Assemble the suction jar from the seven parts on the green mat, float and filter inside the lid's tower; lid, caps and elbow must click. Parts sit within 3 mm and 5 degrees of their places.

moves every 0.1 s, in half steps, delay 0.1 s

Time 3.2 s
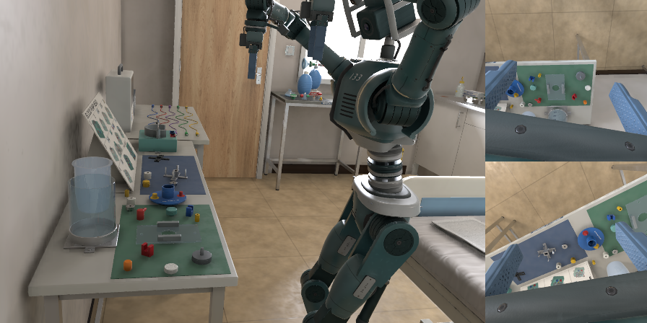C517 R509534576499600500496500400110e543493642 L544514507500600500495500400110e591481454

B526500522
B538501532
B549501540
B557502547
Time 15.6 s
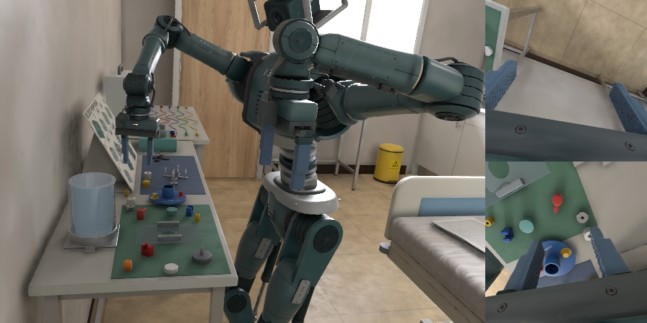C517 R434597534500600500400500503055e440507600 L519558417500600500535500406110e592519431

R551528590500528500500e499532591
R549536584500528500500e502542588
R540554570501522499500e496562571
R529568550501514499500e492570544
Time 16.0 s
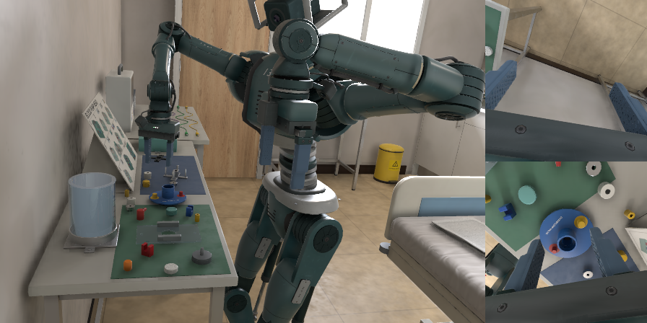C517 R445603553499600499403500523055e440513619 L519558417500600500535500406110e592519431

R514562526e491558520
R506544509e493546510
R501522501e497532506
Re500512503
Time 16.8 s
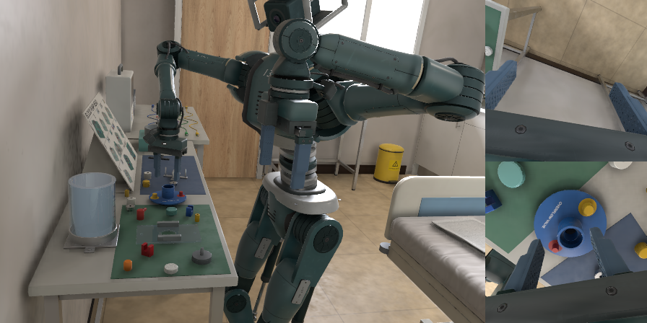C517 R449616560500600500404500529055e438527626 L520558417500600500535500406110e592519431

R504534518e501528516
R504542518e503544517
R501548513
R500546506
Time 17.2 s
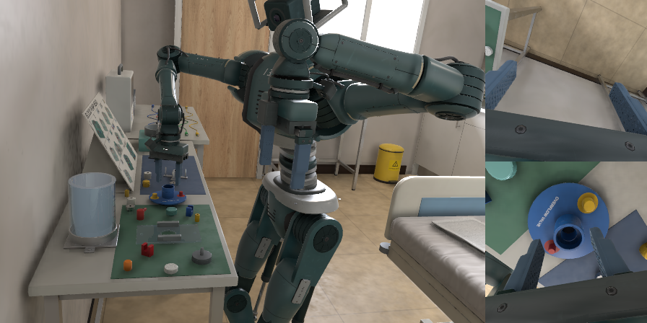C517 R450622563500600500404500529055e439533629 L519558417500600500535500406110e592519431

R500538500
R501530499
R500516500
hold
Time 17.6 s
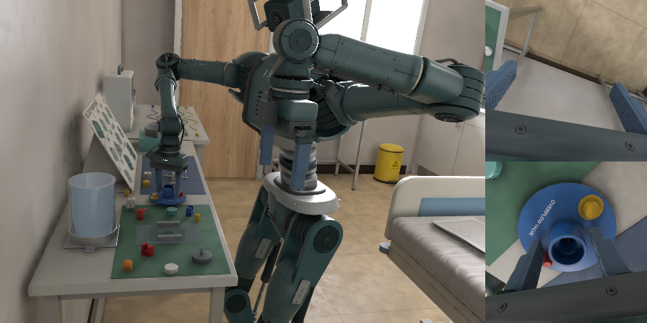C517 R450631563500600500404500529055e438538628 L519558417500600500535500406110e592520431

hold
R500500500500500500460
R500500500500500500460
R500500500500500500460
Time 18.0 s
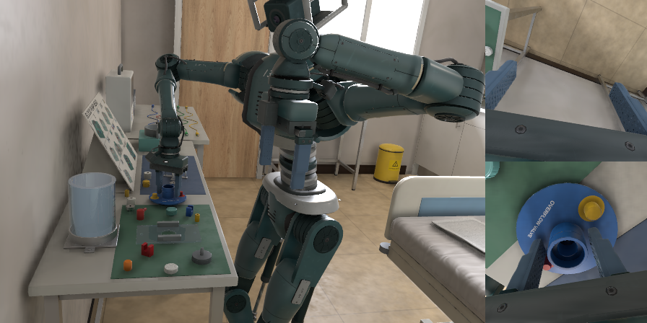C517 R450631563500600500404500529047e438539628 L519558417500600500535500406110e592520431

R500500500500500500460
R500500500500500500490
R500500500500500500490
R500500500500500500490
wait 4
R500486500
R499470499
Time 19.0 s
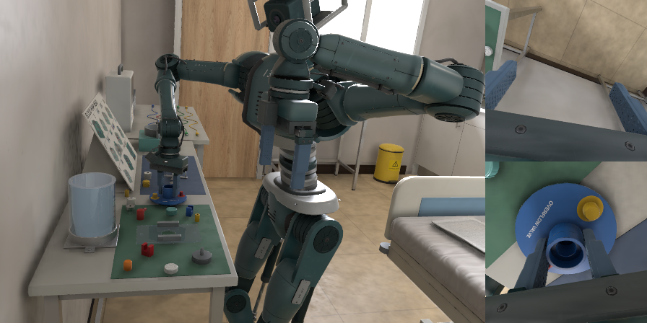C517 R450631563500600500404500529039e438539627 L519558417500600500535500406110e592520431

R487448496500492500500
R473434490500484500500
R456432481500474500500
R445440478500466500500e500462489
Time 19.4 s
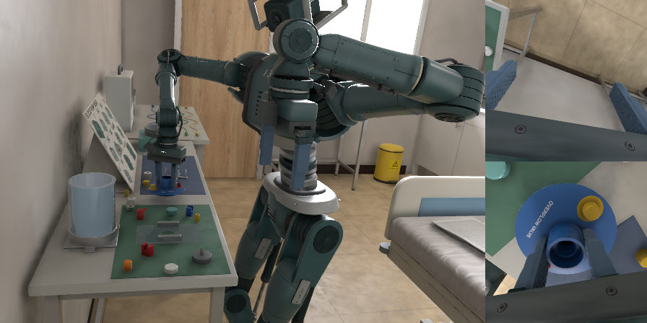C517 R447621563500600500403500524039e439533630 L519558417500600500535500406110e592520431

R454456481500470500500
R468472487500480500500
R484488496
hold
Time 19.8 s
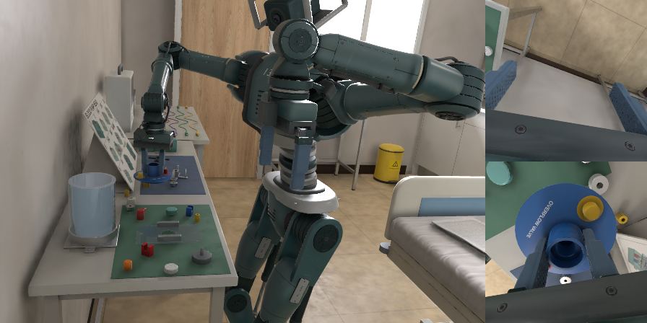C517 R438612559500600500400500504039e439527628 L519558417500600500535500406110e592519431

R500500500
hold
B500500501
B500503510
B499508526
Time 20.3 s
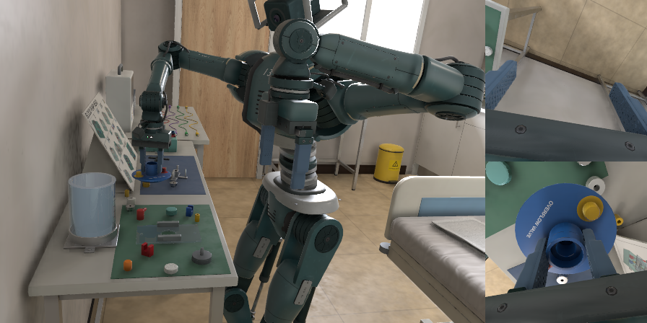C517 R437611558500600500400500502039e439527628 L520558417500600500536500407110e592519431

B498513544
B497516557
B497517563
B497517561
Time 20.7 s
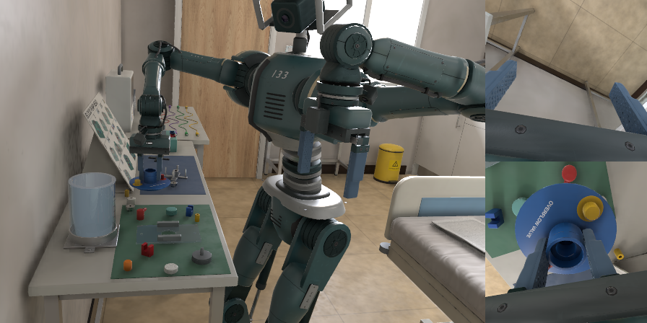C517 R440611539500600500401500489039e433527611 L541558410500600500548500412110e608519433

B498515552
B499511537
B499505518
hold
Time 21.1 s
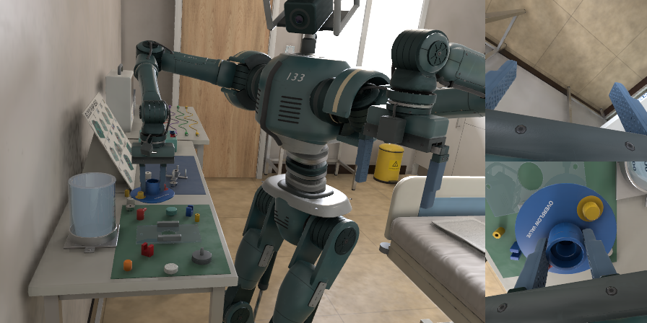C517 R446611519500600500403500475039e429527588 L564558406499600500560500420110e629519439

hold
hold
hold
hold
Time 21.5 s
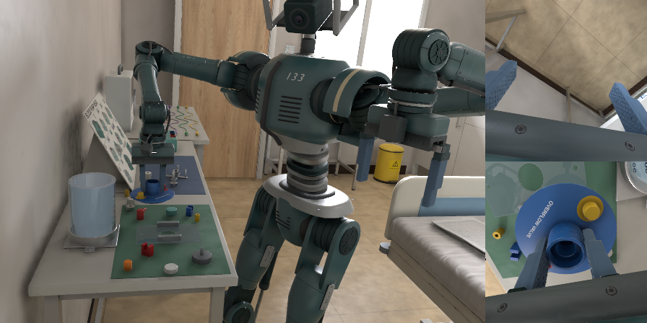C517 R446611520500600500403500475039e429527587 L564558407500600500560500420110e630519440

hold
R500482500
R499460498
R495430496
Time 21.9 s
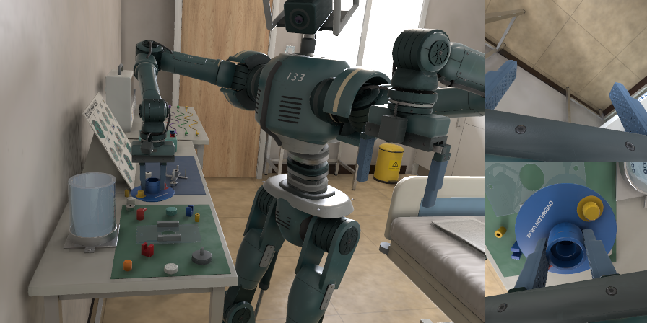C517 R446609520500600500403500475039e429527587 L564558407500600500560500420110e630519440

R490408494
R478398485500494500500
R462402473500482500500e509460495
R447416461500462500500e506468478
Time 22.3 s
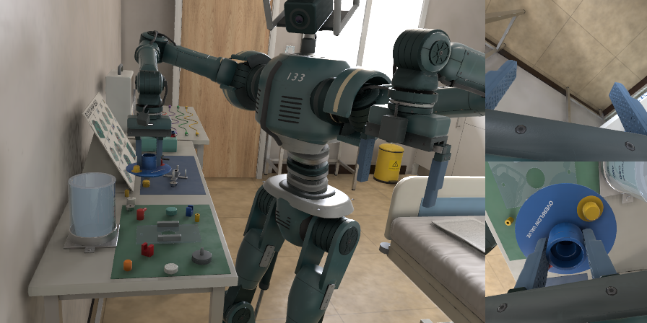C517 R442589518500600500404500472039e430520590 L564558407500600500560500420110e630519440

R435430451500442500500e503480464
R425446445500434500500e499492453
R418458440500434500500e499498444
R422482444500434500500e499508444
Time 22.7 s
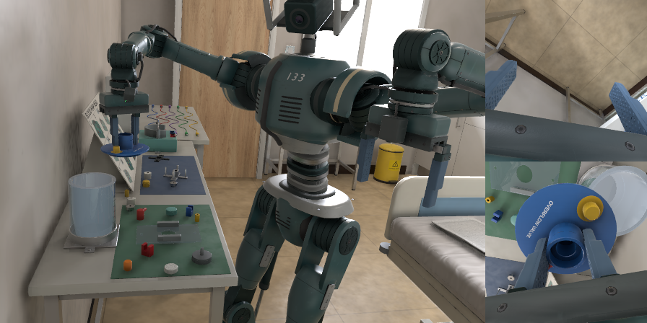C517 R428575507501600500423500436039e431515584 L564558407500600500560500420110e630519440

R432506450498436501500
R448542462498460501500
R463568474499484503500
R480570488
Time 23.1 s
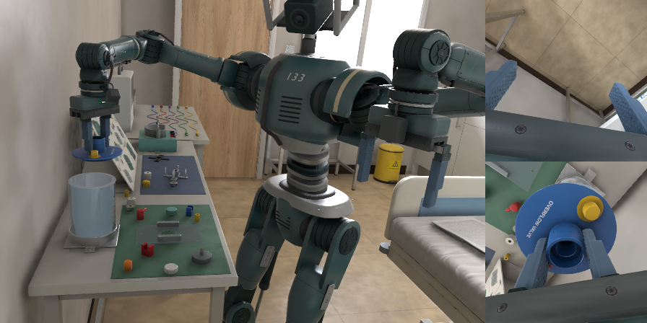C517 R415579498501600500451500413039e431519572 L564558407500600500560500420110e630519440

R494550497
R500526500
R501508502
hold
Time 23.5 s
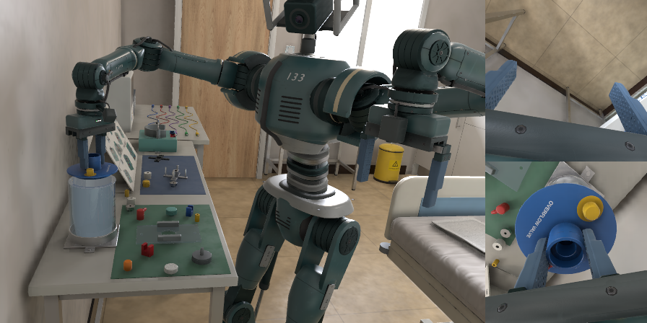C517 R413588496500600500451500413039e430524569 L564558407500600500560500420110e630519440

hold
R499508498501500502500
R498516496502502504500
R499520498
R502520499
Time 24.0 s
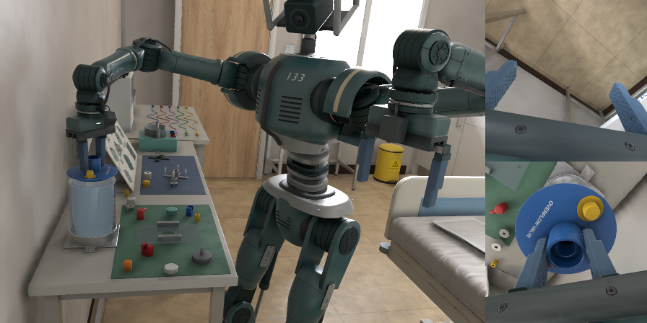C517 R413590496499600500451500413039e430525569 L564558407500600500560500420110e630519440

R500520500
R500518500
R500510500
hold
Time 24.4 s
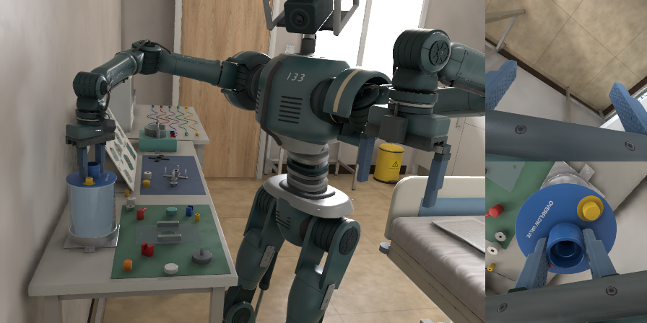C517 R413593496498600500450499413039e429526568 L564558407500600500560500420110e630519440

hold
R503516501
R503524501
R503534501
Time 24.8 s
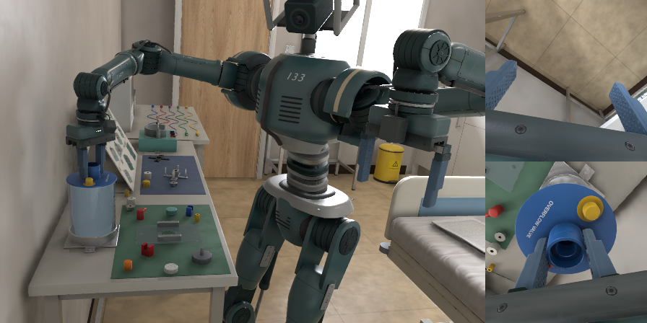C517 R413594496497600500450499413039e429527568 L564558407499600500560500420110e630519440

R501542502
R504542503
hold
R504530503
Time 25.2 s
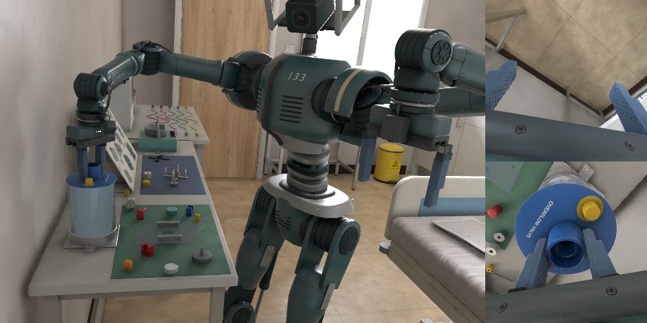C517 R413594496497600500451499413039e429527568 L565558407499600500560500420110e630519440

R504518503
R504506503
R503496501
R503494501
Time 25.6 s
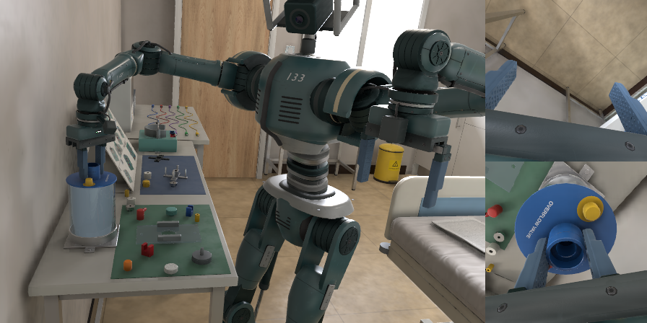C517 R413594496497600500451499413039e429527568 L564558407500600500560500420110e630519440

hold
hold
R503494501502500499513
hold
hold
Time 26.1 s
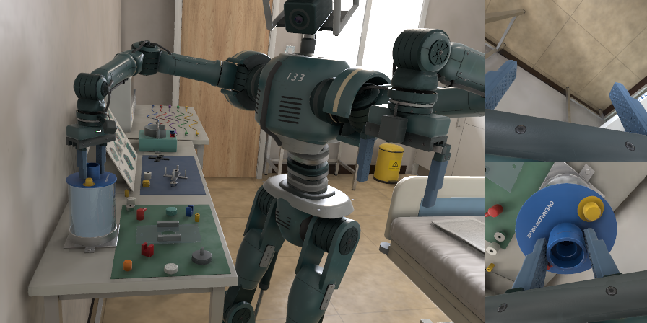C517 R413593496497600500451499413047e429527568 L564558407500600500560500420110e630519440

hold
R500494500e502490499
R500478500
R501456497
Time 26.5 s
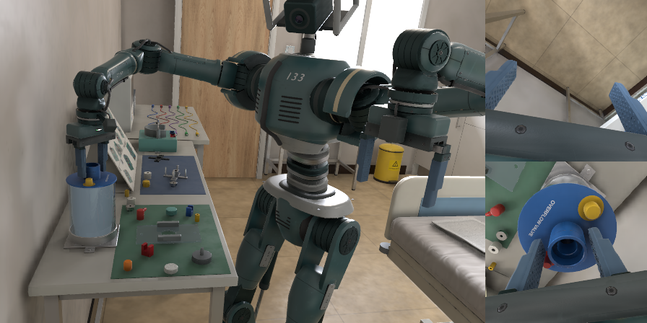C517 R413592496498600501451500413052e430526568 L564558407500600500560500420110e630519440

R503432494
R519434476
R541460450499502498500
R558494430501504497484
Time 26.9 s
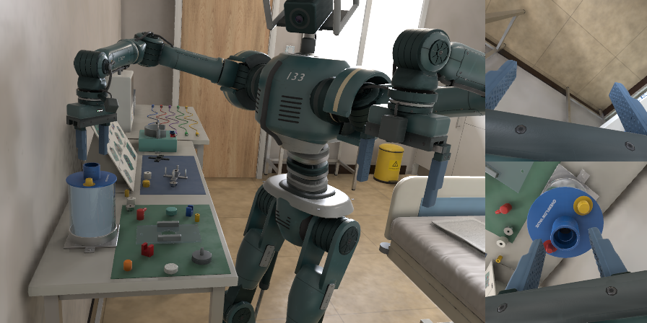C517 R416580493498600501451500413052e431520567 L564558407500600500560500420110e630519440

R561518424
R560536426500504500500
R555554434e522520436
R552568440497504499500
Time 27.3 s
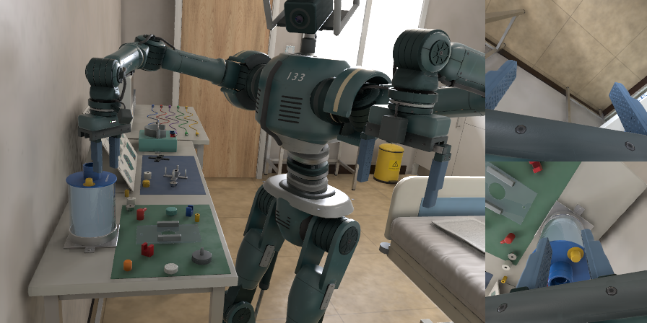C517 R429584477499600501448500415036e435522553 L564558407500600500560500420110e630519440

R546576446499504498500
R543582449499504498500
R541584453
R534588461498502501500
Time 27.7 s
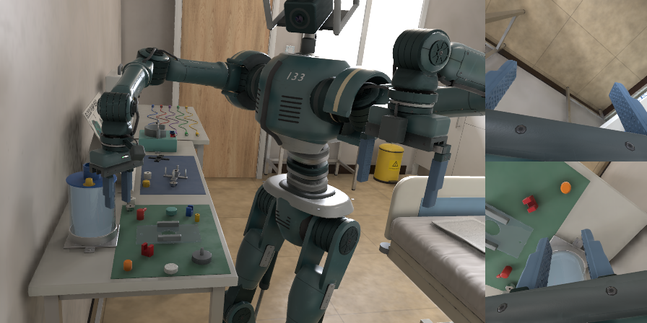C517 R439601465500600501446501416036e440530540 L564558407500600500560500420110e630519440

R521590472
R512580484
R506558494
R502532499
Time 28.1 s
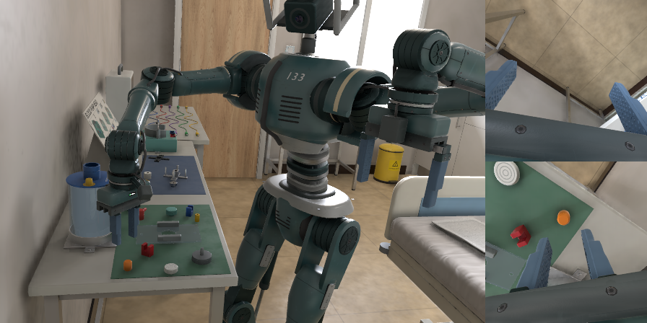C517 R443619460500600501445501416036e445541532 L564558407500600500560500420110e630519440

R500512500
hold
hold
R503510501
R506520499
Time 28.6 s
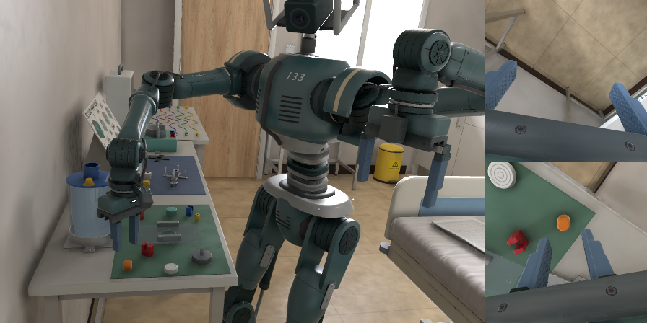C517 R443621460500600500445500416036e446543531 L564558407500600500560500420110e630519440

R508534498
R508542498
R504540500
R501528502
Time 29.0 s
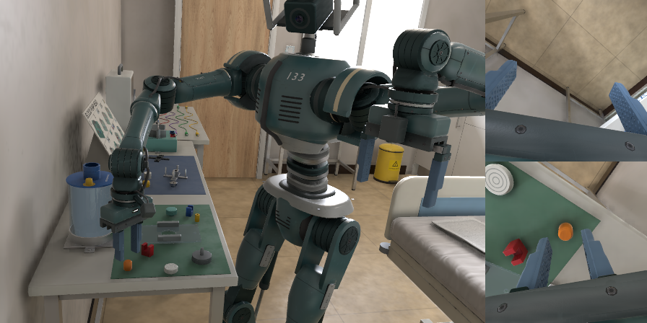C517 R445628460500600500445500416036e447547530 L564558407500600500560500420110e630519440

R500514500
hold
R500500500
R500500500500500500478
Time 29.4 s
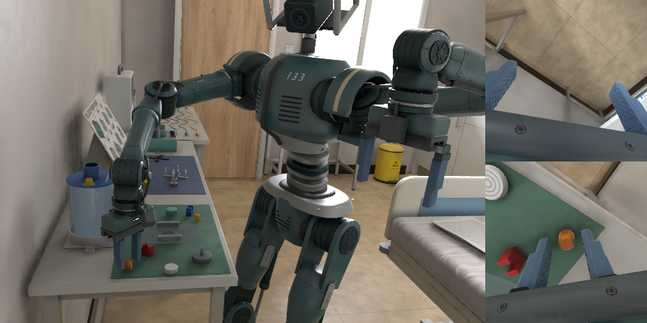C517 R445632460500600500445500416036e448550530 L564558407500600500560500420110e630519440

hold
hold
hold
hold
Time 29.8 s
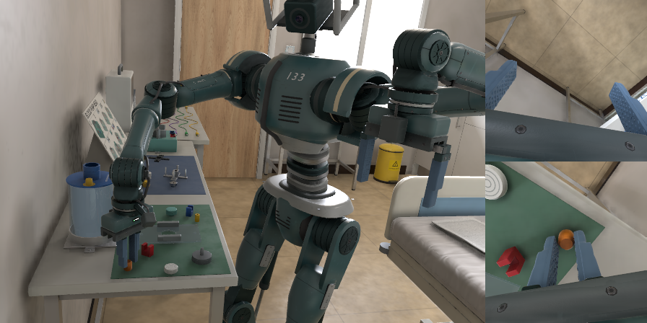C517 R445632460500600500445500416019e448550530 L564558407500600500560500420110e630519440

hold
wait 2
R500482500
R500460500
R498432501
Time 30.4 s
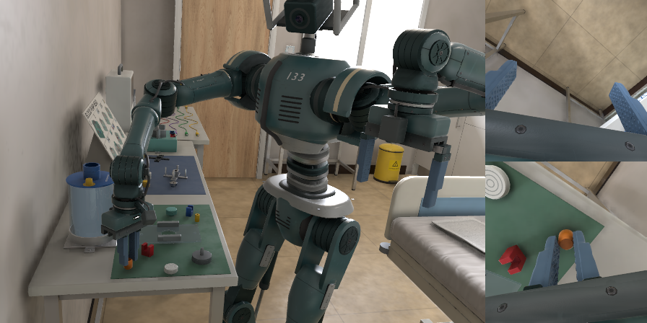C517 R445629460500600500445500416018e448549530 L564558407500600500560500420110e630519440

R498414501
R499402498
R500402500
R496402505e493438513
